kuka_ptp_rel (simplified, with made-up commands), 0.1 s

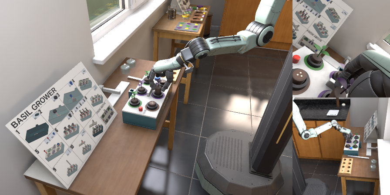R joints -46 4 92 -33 -63 51, 523 326 127, 16 3 -99, 99 4 16, 25, tips 19 34 149, 31 78 150, 8 78 150, -14 51 67. Torso joints 822. Base. Camera 281 1179 730, 27 -75 -60, -94 -33 -1

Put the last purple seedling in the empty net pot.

PTP_REL {A1 0.07, A2 0.05, A3 -0.71, A4 -0.14, A5 0.59, A6 0.35}
GRIP(9.7)
